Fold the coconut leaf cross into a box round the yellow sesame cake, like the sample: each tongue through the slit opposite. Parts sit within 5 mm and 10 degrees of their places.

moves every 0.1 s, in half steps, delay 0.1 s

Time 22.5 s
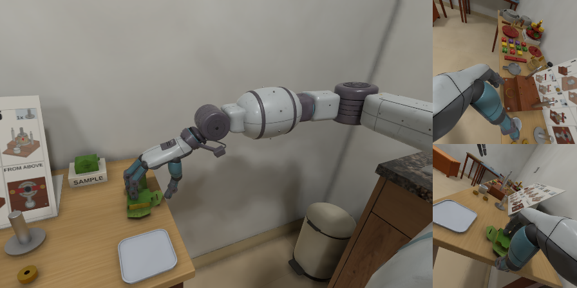C527 R463605379477597492409476467069t521513653i530603654m506604654e607546425 L403559267487567573578461550119t521513652i530370654m506370654e481580161

R494498499500500496500t500501500
R492496497504500490500t500502500
R490494496505500484500m500499500
R490494496506500483500t500505500i500497500m500499500e461464490
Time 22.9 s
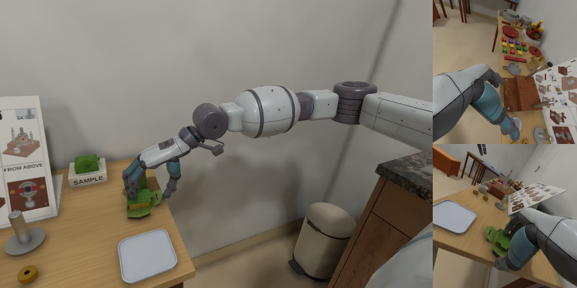C527 R462605379479598493408478466067t521514653i530602654m506601654e605545425 L403559267487567573578461550119t521513652i530370654m506370654e481580161

R490494496506500483500t500508500i500495500m500499500e460464489
R490496496506500483500i500495500m500498500e462468488
R490496496506500487500t500507500i500495500m500497500
R492498497504500490500t500505499i500495500m500497500
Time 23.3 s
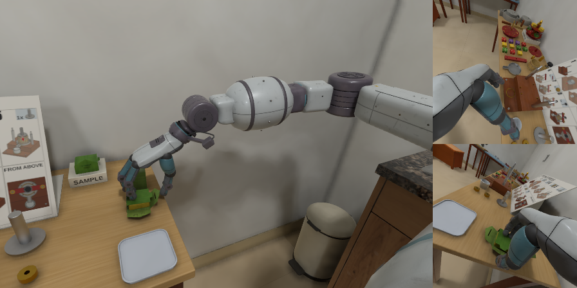C527 R461604378491600497407490466058t521520653i530598654m506599654e597538423 L403559267487567573578461550119t521513652i530370654m506370654e480580161

R494500499503500492500t500505499i500496500m500497500
R494500499503500492500t500505500i500496500m500496500
R493500496503500492500t500504500i500496500
R493500496504500493500t500504500i500496500m500497500
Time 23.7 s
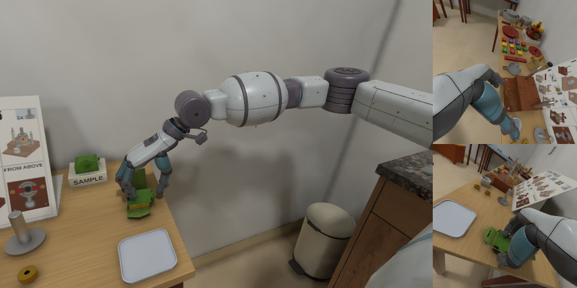C527 R460603378496600498406496466050t522525652i530594654m506596654e593536421 L403559267487567573578461550119t521513652i530370654m506370654e480580161

R494502499504500493500t500504500i500496500m500497500
R494502499504498493500i500496500m500497500
Rt500504500m500496500
R498504499500500496500t500504499i500496499
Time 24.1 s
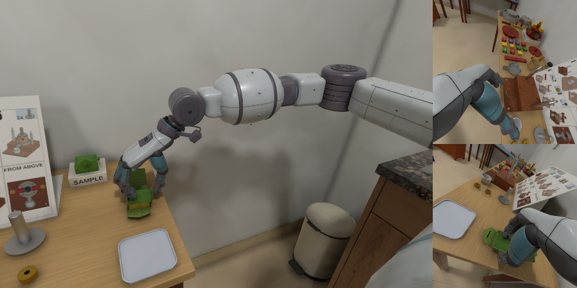C527 R459602377501600501406501465041t522529653i530589654m506591654e589534420 L403559267487567573578461550119t521513652i530370654m506370654e480580161

Rt500504499m500497500
Rt500504499i500496499m500497500
Ri500497500
hold
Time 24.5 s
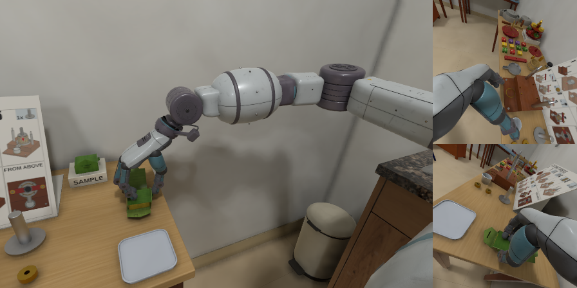C527 R459603377503600501406503465035t521532652i530586653m506588654e588534419 L403559267487567573578461550119t521513652i530370654m506370654e480580161

hold
Rt500504500i500498500m500499500
hold
Ri500497500m500499500
Rt501504499m500498500
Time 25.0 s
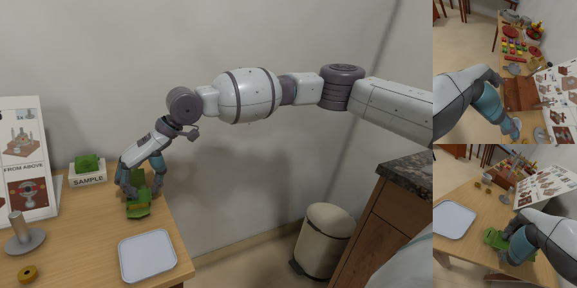C527 R459603377503600501406503465030t521534653i530584654m506586654e588533419 L403559267487567573578461550119t521513652i530370654m506370654e480580161

Rt500503499i500498500
Rt500503499m500498500
R500500500t500502500m500499500
R501494503501500503500t500498500i500502500m500502500
R502484504t500494501i500505501m500505501
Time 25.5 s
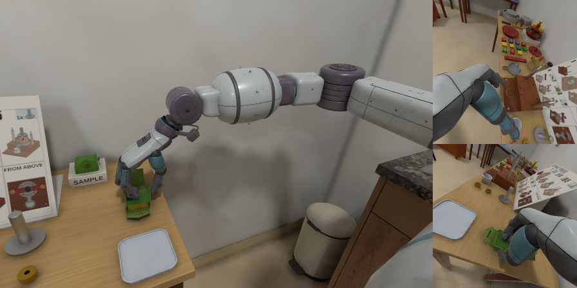C527 R459602377503600501406503465027t521535652i530582654m506583654e588533419 L403559267487567573578461550119t521513652i530370654m506370654e480580161

R501472503500500504500t500492501i500507501m500505501
R498470499e504482500
R498476499
R498484499499498502500
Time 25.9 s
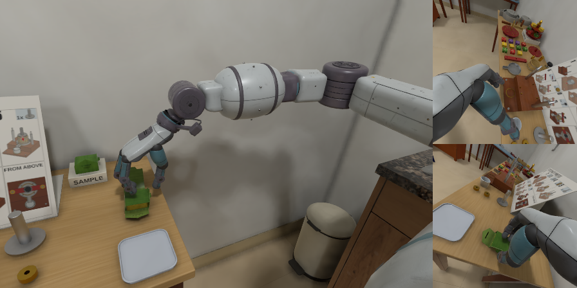C527 R459598378500600501406501465040t521528653i530589655m506588655e590532420 L403559267487567573578461550119t521513652i530370654m506370654e480580161

Rt500499500
R500498500
hold
hold
hold
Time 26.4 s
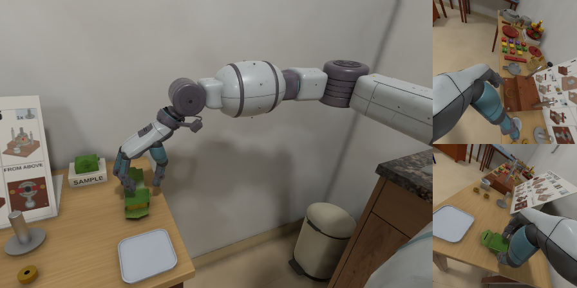C527 R458596377500600500406500465041t521527653i530589655m506588655e590531420 L403559267487567573578461550119t521513652i530370654m506370654e480580161

R497500498501500498500t500502500i500498500m500498500
R494500499m500499500
R492500497502500497500t501507499i500496499m500497499
R492502497t500502500i500498500m500497500
R493502496500500496500t500504500i500496500m500495500
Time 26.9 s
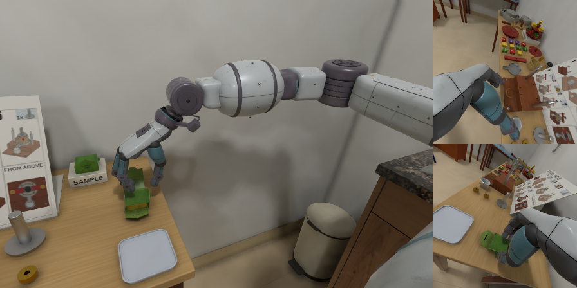C527 R458596377501600501406501465037t522530653i530587654m506587654e589530419 L403559267487567573578461550119t521513652i530370654m506370654e480580161

R493502496m500496500
R493500496502500497500t500503500i500496500m500495500
R492500497502500497500t500503500i500496500m500495500
R492502497502500497500t500503500i500496500
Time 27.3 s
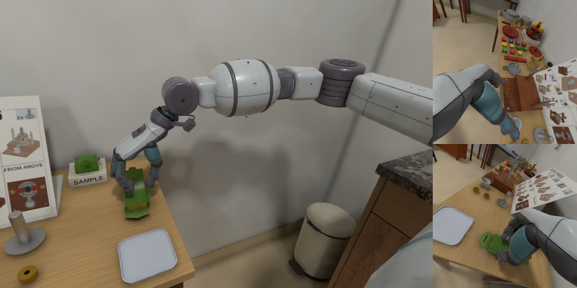C527 R456596376503600501407504465028t522533653i530583654m506582654e586530418 L403559267487567573578461550119t521513652i530370654m506370654e480580161

R492504497500500496500t500503500i500496500m500496500
R493508496503500492500t500503500i500496500m500497500
R492512495504500490500t499504500i500496500
R493520496505500489500
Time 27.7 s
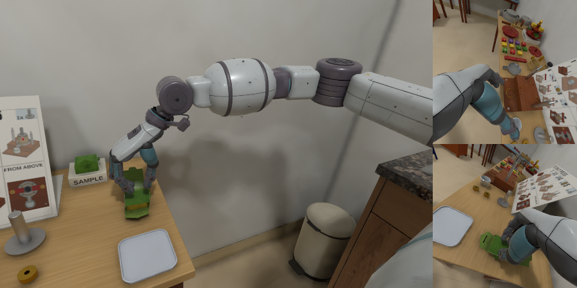C527 R455597376507600502407507465020t522537653i530578654m506576654e583530416 L403559267487567573578461550119t521513652i530370654m506370654e480580161

R496524500505500489500t500501500i500499500
R498522499504500490500t501505499i500496499m500498499e481492488
R500518500503500495500t500498500i500503500m500503500e488494493
R503508502502500501500
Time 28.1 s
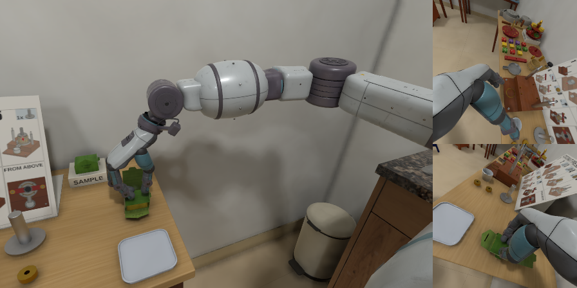C527 R454601375515599505408515465014t521540653i529575654m506575654e578529414 L403559267487567573578461550119t521513652i530370654m506370654e480580161

R506504501500500504500
R508504503496500507500t500496500i500507501m500504500
R508504503496500507500t500498500m500502500
R508504505497500508500t500495500i501510501m500504500
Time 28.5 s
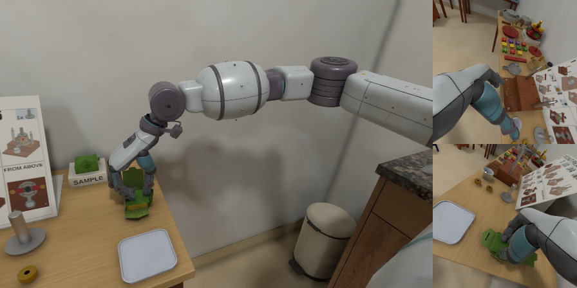C527 R455602376512599505407513465020t521538653i529577654m506579654e579530415 L403559267487567573578461550119t521513652i530370654m506370654e481580161

R507504504497500508500i501509501
R505504503i501509501
Ri500507501
hold
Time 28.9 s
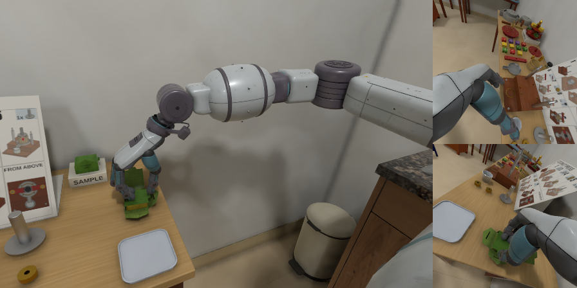C527 R456602376508600503407508465030t521533653i530584654m506583654e583532417 L403559267487567573578461550119t521513652i530370654m506370654e481580161

hold
Ri500503501
Ri500502501
Ri500501501
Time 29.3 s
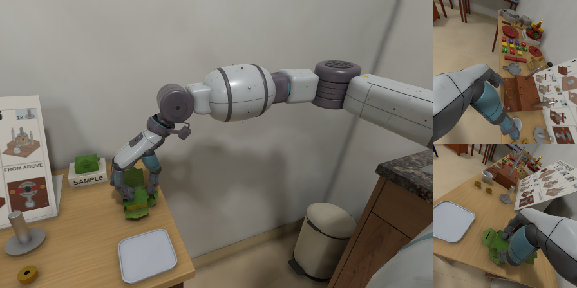C527 R456602376508600503407508465031t521533653i530586654m506583654e583532417 L403559267487567573578461550119t521513652i530370654m506370654e481580161

hold
R500506500i500500501
R502506501501500498500t500498500i500503500m500503500
R502504501503500495500
R504502500504498493500t500496500i500505500m500504500
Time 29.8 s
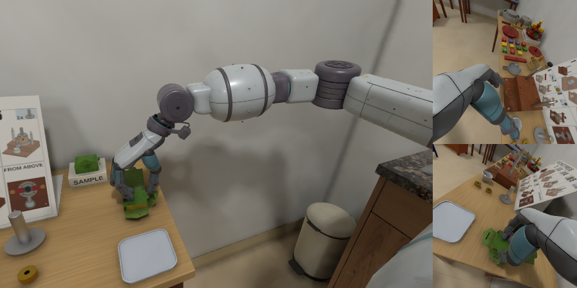C527 R456602376508600503407508465033t521532653i530586655m506584654e583532417 L403559267487567573578461550119t521513652i530370654m506370654e481580161

R504502500504498493500i500505500m500503500
R505502503t501497500i500505500m500503500
R507502504500500496500t501496500i500506500m500504500
R507502504
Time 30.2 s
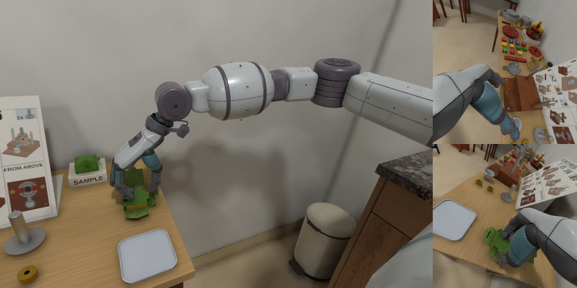C527 R457602377511599504407512464040t521528653i530590655m506588654e582530416 L403559267487567573578461550119t521513652i530370654m506370654e481580161

R508502503t500495500i500506500m500504500
R508502503i500504500
R508502503502500501500t500495500i500505500m500504500
R508504503500500504500
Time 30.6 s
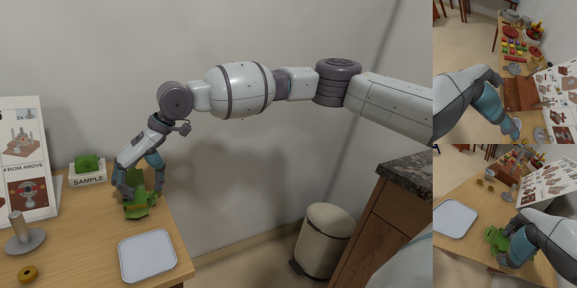C527 R459601377512599504407513464050t521524653i530596654m506592654e583530417 L403559267487567573578461550119t521513652i530370654m506370654e481580161

R508504503499500506500t500495500i500505500m500505500
R508506505495500511500t500497500m500503500
R510508506492500516500t500496500i500505500m500505500e542520519
R511512505491500522500i500504500m500503500
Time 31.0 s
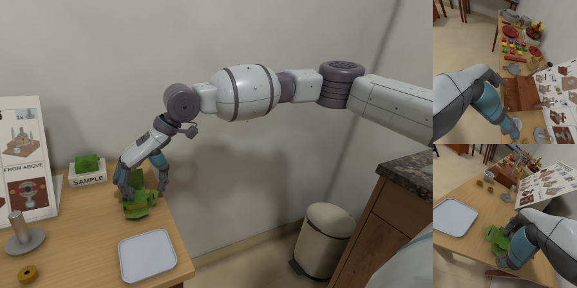C527 R460602378505600502407506464060t521519653i530601654m506597655e587532419 L403559267487567573578461550119t521513652i530370654m506370654e481580161

R511514505489500529500
R508512503490500524500t500501500i500497500m500499500
R502508501492500516500t500501500i500495500
R494504499498500503500t500503500i500497500m500496500
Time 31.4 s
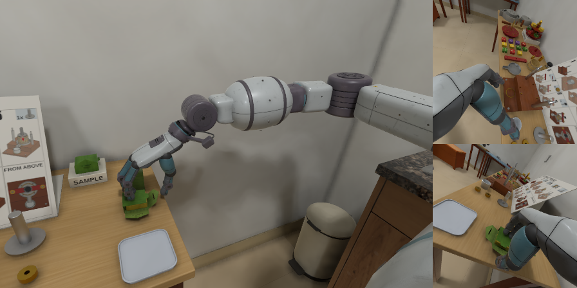C527 R461604378489599496407488464063t521517653i530602654m506599654e598539423 L403559267487567573578461550119t521513652i530370654m506370654e481580161

R490500496501500494500i500496500
R490496496506500487500t500504500i500495500m500496500
R490496496507500485500
R490496496507500485500t500504500i500495500m500496500
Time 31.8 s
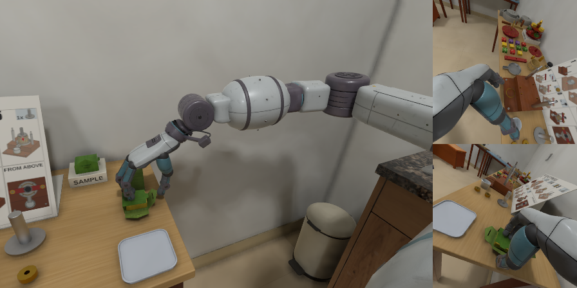C527 R460603378492600497407492464055t521520653i530597654m506595654e596539422 L403559267487567573578461550119t521513652i530370654m506370654e481580161

R490498496506500487500t500503500i500495500e468474487
R493500496504500490500t500500501i500499500m500501500
R497502498t500504500i500498500m500499500
Rt500507499i500496500m500498500
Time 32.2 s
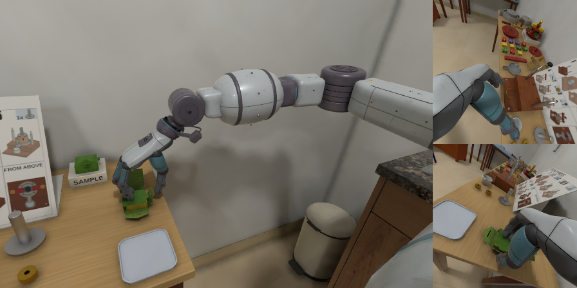C527 R458603377500600500407500464050t521522653i529593654m506593654e590534420 L403559267487567573578461550119t521513652i530370654m506370654e480580161

hold
Rt500506499i500496500m500497500
R500502500i500497500
Rt500501500m500499500
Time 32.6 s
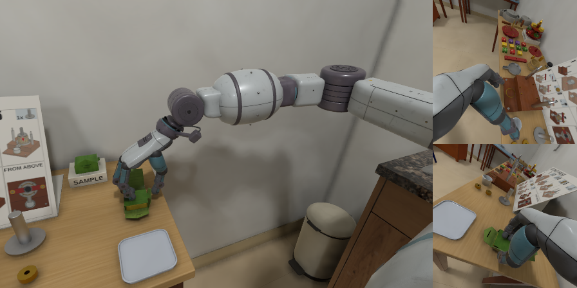C527 R458603377500600500407500464039t522530652i529589654m506589654e589534420 L403559267487567573578461550119t521513652i530370654m506370654e480580161

Rt500499500i501500500m500501500
Rt500497501i500501500
Ri500502500
hold
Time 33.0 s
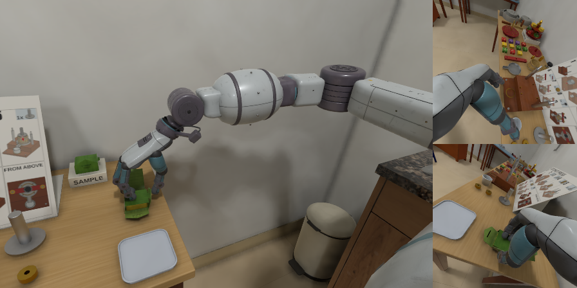C527 R458603377500600500407500464040t521529653i530588654m506590654e589534420 L403559267487567573578461550119t521513652i530370654m506370654e480580161

Rt500499500
Rt500499500i500502500m500501500
hold
R496502500t500499500
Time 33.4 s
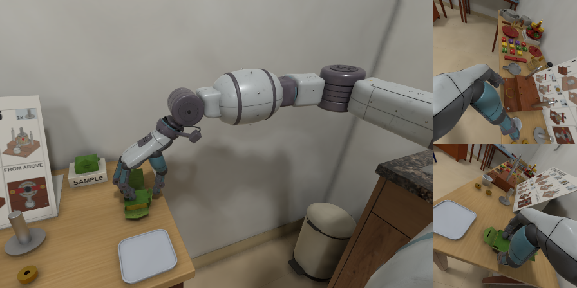C527 R458603377500600500407500464042t521527653i530589654m506590654e589534420 L403559267487567573578461550119t521513652i530370654m506370654e480580161

R494502499
R492502497
R494502499
hold
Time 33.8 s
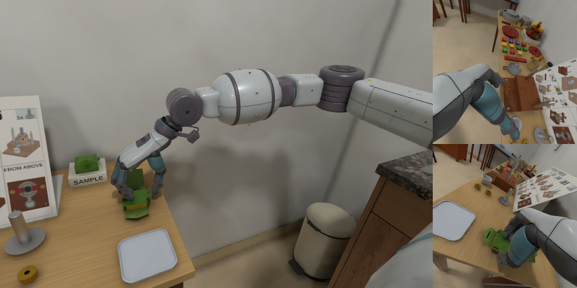C527 R457603376500600500407500464043t521526653i530589654m506591654e588534419 L403559267487567573578461550119t521513652i530370654m506370654e480580161

hold
R500502500t500503500i500499500m500497500
Rt501506499i500496500m500496500
R498502499t501507499m500495500
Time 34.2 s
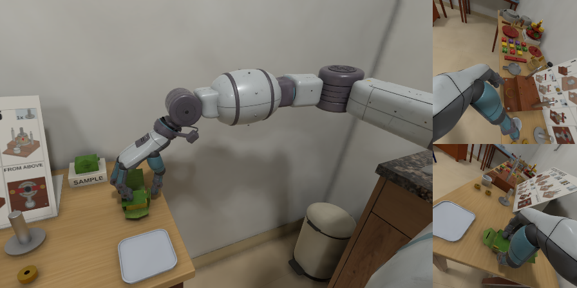C527 R457603376500600500407500464042t521527653i530589654m506589654e588535419 L403559267487567573578461550119t521513652i530370654m506370654e480580161

Ri500496500
Rt500504500
Rt500503500i500498500m500498500
Rt500503500i500498500
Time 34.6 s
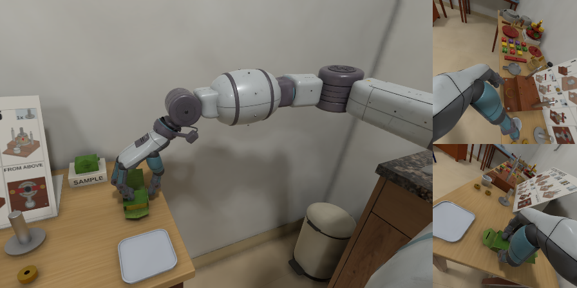C527 R457603376500600500407500464032t522533652i530585654m506585654e588535419 L403559267487567573578461550119t521513652i530370654m506370654e480580161

Rt500503500i500497500m500498500
Rt500503500m500498500
Rt500503500i500497500m500498500
Rt500503500i500497500m500498500
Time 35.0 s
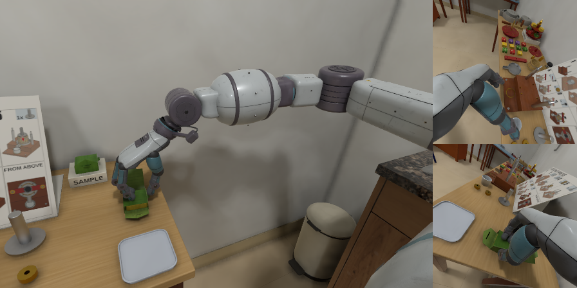C527 R457603376500600500407500464028t522535653i530583654m506583654e588535419 L403559267487567573578461550119t521513652i530370654m506370654e480580161

Rt500504499i500497500m500498500
Ri500497500m500497500
Rt500503499i500497500
Rt500503500
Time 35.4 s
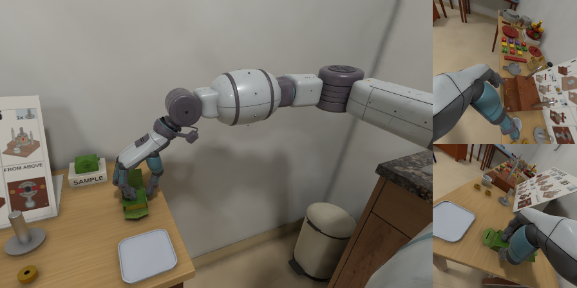C527 R457603376500600500407500464021t522538652i530580654m506580654e588535419 L403559267487567573578461550119t521513652i530370654m506370654e480580161

Rt500502500m500499500
R502498501t500501500i500499500
R503490502499500502500t500498500i500502500m500502500
R503478502499502506500t499494501i500505501m500504501
R502466504495504511500t499490501i500509501m500508501
R499462506497514512500t500495501i500504501m500503501e525476509
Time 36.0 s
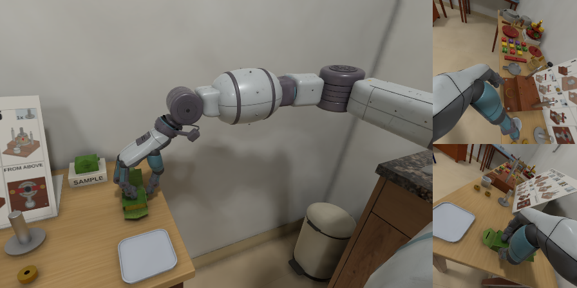C527 R457601377498600500407498465023t522537652i530580654m506581654e589534420 L403559267487567573578461550119t521513652i530370654m506370654e480580161

R496472507498526511500t500494500i500504500m500505500e518460504
R493482507500536507500t500499500i500500499m500501500
R493494507501540506500t500496500i500504500m500504500
R492498509502540504500t500499500i500501500m500501500
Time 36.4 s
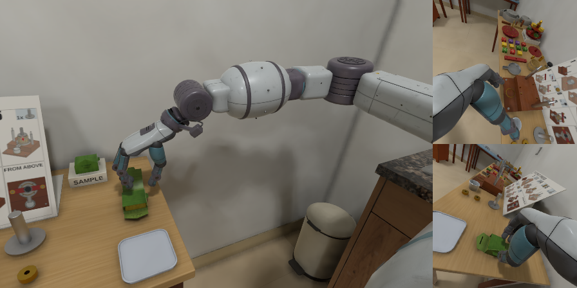C527 R456595378491600499402491480036t521530653i530586655m506587655e593528421 L403559267487567573578461550119t521513652i530370654m506370654e481580161

R491500511502540504500t500496500i500504500m500503500
R492498509501540503500t500498500i500502500
R491498511502540504500t500497500i500503500m500503500
R492498509503540502500e478498491
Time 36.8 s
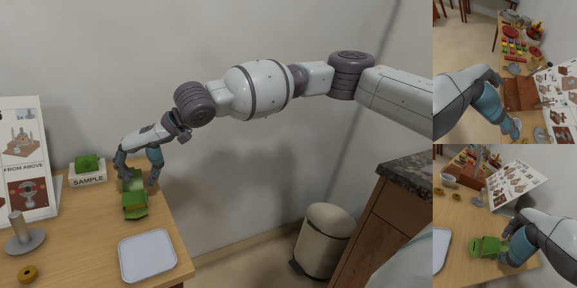C527 R454594380489599503401489508042t521527653i530589655m506589655e592525420 L403559267487567573578461550119t521513652i530370654m506370654e481580161

R490500508503540502500t500498500e476496490
R490498508502540504500t500498500i500502500m500502500e472496488
R492498509502540504500
R492498509503540502500t500498500i500502500
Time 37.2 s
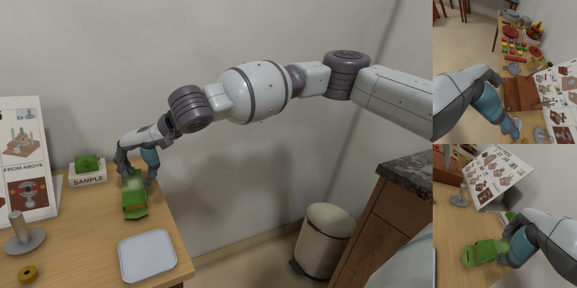C527 R453594382488599507407486535046t521525653i530591655m506591655e587525418 L403559267487567573578461550119t521513652i530370654m506370654e480580161

R490500508503540502500
R490500508503540502500t501498500i500501500m500501500e459500479
R492500509503540502500e462494478
R492498509503540502500t500498500i500501500m500502500e458498476
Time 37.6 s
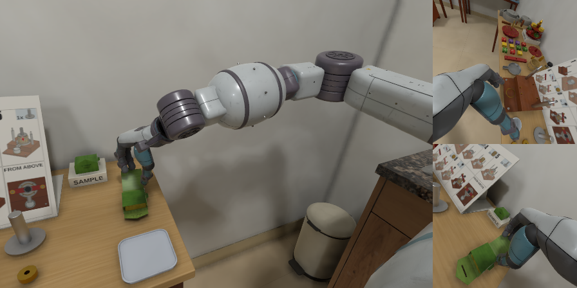C527 R451594384488599511421483559049t521523653i530593655m506593655e581526415 L403559267487567573578461550119t521513652i530370654m506370654e480580161

R491498506502538501500t500499500e457502475
R491502506502538501500t500498500i500502500e455504474
R489500510503540502500t500499500e452500470
R490502513505540503500i500501500e454502469
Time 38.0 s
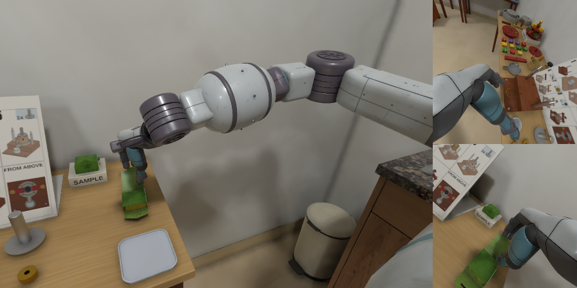C527 R449593387489598515440481578052t521522653i530594655m506595655e573526410 L403559267487567573578461550119t521513652i530370654m506370654e480580161

R488504516507538504500e455502467
R489516521513530506500t500501500i500499500m500499499
R487532525517516506500
R491538522516506505500t500502500
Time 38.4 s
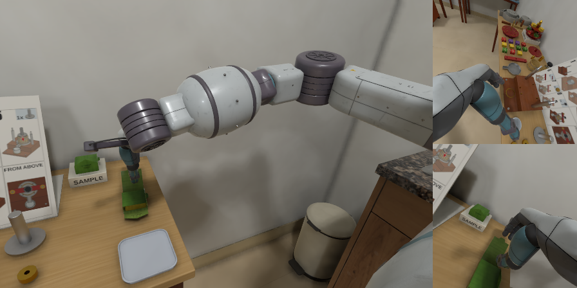C527 R447593389490597521461477589053t521521653i530595655m506595655e564526404 L403559267487567573578461550119t521513652i530370654m506370654e481580161

R494534513511502505500t500501500i500499500
R501524503
R501512498
R501504498
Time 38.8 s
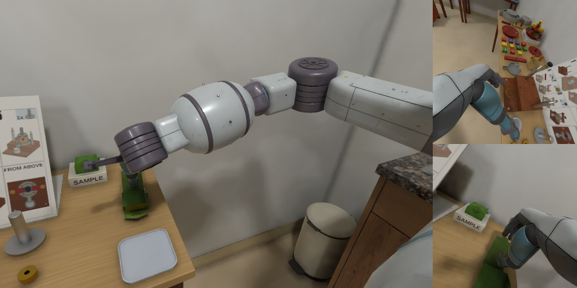C527 R446600393488595530466467588051t521522653i530594655m506594654e562530403 L403559267487567573578461550119t521513652i530370654m506370654e481580161

hold
hold
hold
R499494487489498495500
